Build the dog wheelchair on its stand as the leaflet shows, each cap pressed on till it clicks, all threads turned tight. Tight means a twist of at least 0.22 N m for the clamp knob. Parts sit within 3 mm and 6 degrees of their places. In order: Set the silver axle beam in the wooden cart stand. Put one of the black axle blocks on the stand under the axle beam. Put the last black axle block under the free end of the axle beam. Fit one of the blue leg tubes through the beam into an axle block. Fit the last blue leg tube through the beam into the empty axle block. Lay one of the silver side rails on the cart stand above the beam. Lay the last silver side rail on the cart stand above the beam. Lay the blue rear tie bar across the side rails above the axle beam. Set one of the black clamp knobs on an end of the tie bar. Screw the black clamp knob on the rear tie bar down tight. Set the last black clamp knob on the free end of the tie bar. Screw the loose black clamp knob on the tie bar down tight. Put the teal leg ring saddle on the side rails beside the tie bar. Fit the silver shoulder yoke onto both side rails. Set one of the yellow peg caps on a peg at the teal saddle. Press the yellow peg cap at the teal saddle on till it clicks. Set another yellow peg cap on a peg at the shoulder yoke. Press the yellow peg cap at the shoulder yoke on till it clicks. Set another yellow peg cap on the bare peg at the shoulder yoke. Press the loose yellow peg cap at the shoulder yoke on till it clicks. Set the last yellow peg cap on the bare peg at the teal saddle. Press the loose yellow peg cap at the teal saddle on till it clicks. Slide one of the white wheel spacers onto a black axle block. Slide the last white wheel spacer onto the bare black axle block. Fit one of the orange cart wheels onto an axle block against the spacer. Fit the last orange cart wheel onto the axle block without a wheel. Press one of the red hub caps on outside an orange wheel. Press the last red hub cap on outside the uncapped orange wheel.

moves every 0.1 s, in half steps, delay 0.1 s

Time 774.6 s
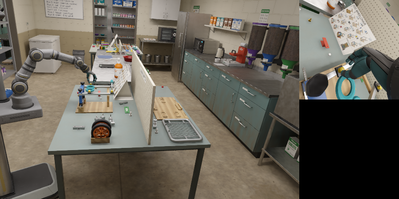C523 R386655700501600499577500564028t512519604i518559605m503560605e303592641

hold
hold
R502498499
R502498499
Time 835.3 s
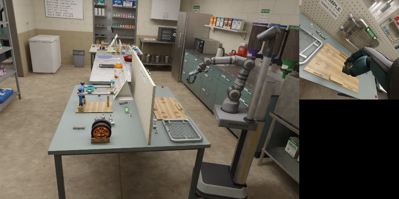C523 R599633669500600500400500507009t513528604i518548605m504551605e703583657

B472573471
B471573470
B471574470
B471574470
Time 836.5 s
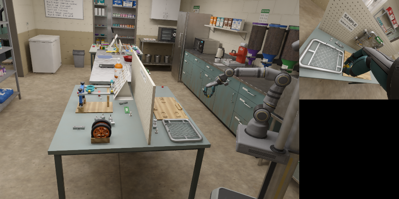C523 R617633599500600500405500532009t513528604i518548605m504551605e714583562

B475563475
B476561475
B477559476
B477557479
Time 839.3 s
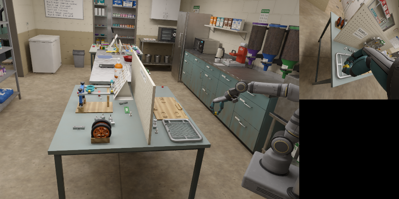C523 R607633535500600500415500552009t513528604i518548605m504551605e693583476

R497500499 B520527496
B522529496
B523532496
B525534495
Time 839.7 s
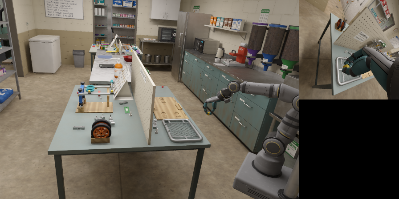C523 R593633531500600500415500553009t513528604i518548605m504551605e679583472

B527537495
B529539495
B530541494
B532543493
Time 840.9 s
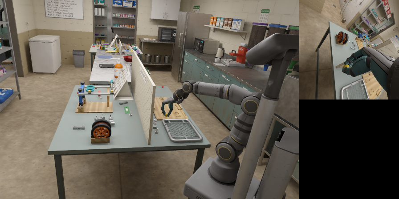C523 R526633518500600500419500558009t513528604i518548605m504551605e608583453

B543559492
B545560491
B545561491
B546561491
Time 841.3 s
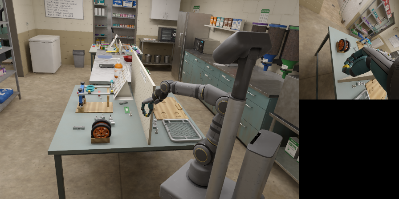C523 R501633513500600500420500560009t513528604i518548605m504551605e586583448

B546562491
B547563491
B547564491
B547564491
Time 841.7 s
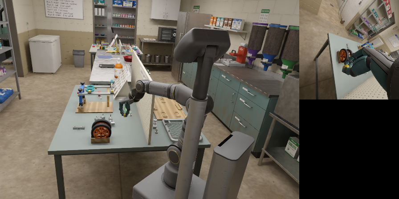C523 R467633508500600500422500562009t513528604i518548605m504551605e546583440

B547564491
B548564491
B548564491
B548564491
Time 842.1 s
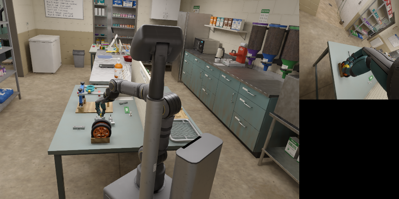C523 R436633505500600500423500564009t513528604i518548605m504551605e513583434

B547564491
B547563491
B546562492
B546561492
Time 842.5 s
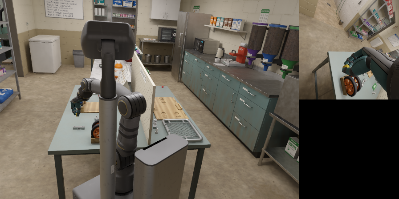C523 R405633502500600500425500566009t513528604i518548605m504551605e480583430

B545561491
B544560491
B543559492
B543557492
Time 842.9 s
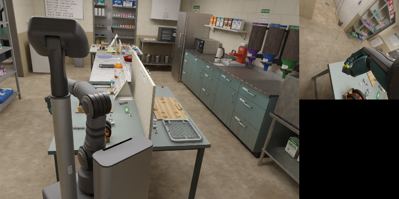C523 R376633500500600500427500568009t513528604i518548605m504551605e449583426

B542556492
B540555492
B539553493
Rt502508498i499497499 B538551493
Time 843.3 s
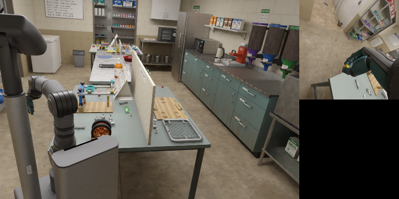C523 R349633499500600500428500570009t513528604i518548605m504551605e421583423

B537549493
B535548493
B533546494
B532543494
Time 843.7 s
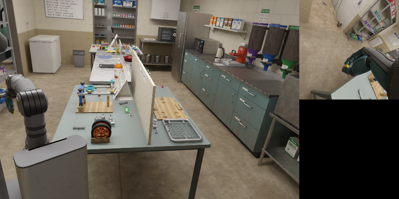C523 R326633499500600500430500571009t514528604i517549606m504551605e396583422

Rt500507498 B531541494
B529539494
B527536495
B525533495
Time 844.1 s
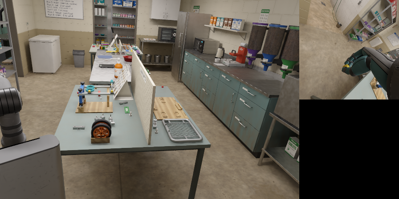C523 R307633499500600500431500572009t514528604i517549606m504551605e375583421

B523531496
B521529496
B519526496
Rt499507498 B517524497
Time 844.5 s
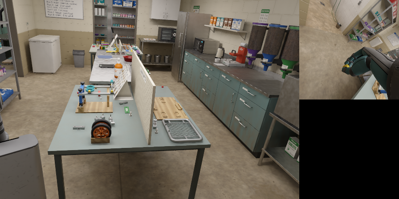C523 R292633499500600500432500573009t514528604i517549606m504551605e360583420

B515521497
B513518498
B511514498
B509512498
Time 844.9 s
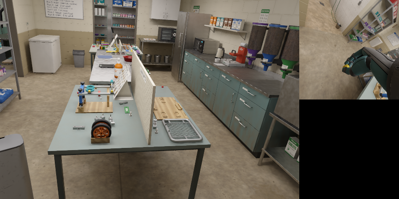C523 R284633499500600500432500573009t513528604i517549606m504551605e352583420

B506509498
B504506499
B502503500
hold
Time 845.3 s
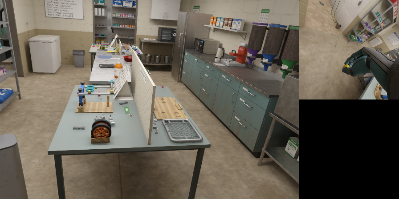C523 R280633500500600500432500574009t513528604i517549606m504551605e348583420

hold
hold
B501501499
B504503495
B508505491
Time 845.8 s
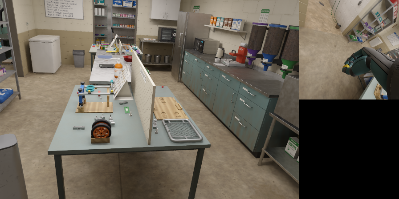C523 R280633500500600500433500574009t513528604i517549606m504551605e346583420

B513508486
B517511481
B522514476
B526517471
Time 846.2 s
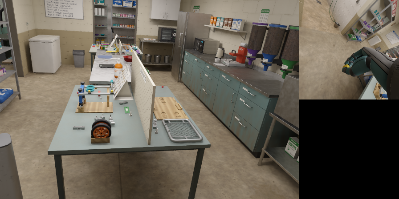C523 R278633505500600500436500577009t513528604i517549606m504551605e339583423

B530519467
B533521463
B537523459
Rt499506498 B541526454
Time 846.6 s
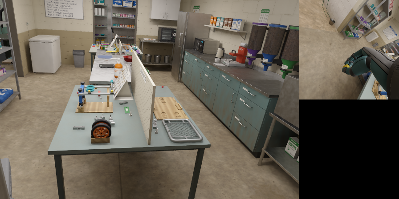C523 R273633517500600500444500583009t513528604i517549606m504551605e325583430

B545527450
B548529447
B551531444
B553533441
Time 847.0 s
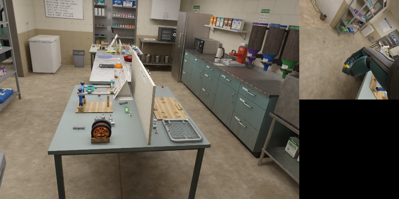C523 R267633536500600500457500590009t512528604i517549606m504551605e305583442

B556534438
B559535436
B561536433
B563537431
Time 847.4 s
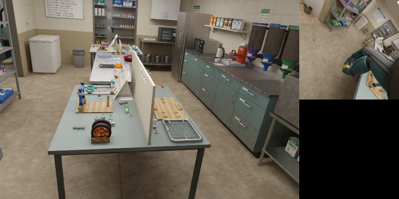C523 R264633560500600500474500597009t512528604i517549605m504551605e284583461

B564537429
B565538428
B566539428
B567540427
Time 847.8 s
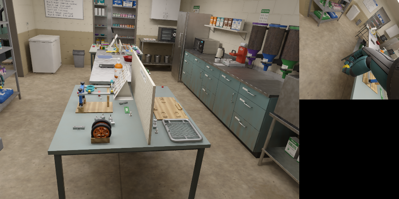C523 R266633584500600500492500600009t512528604i517549605m504551605e270583480

B568539426
B568539426
B567539427
B566539427
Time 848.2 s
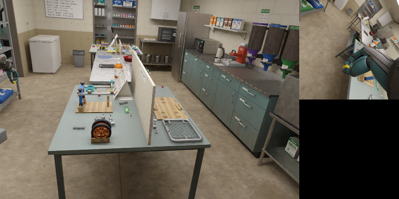C523 R275633615500600500516500599009t512528604i517549605m504551605e253583517

B566539428
B565538429
B563537431
B561536433
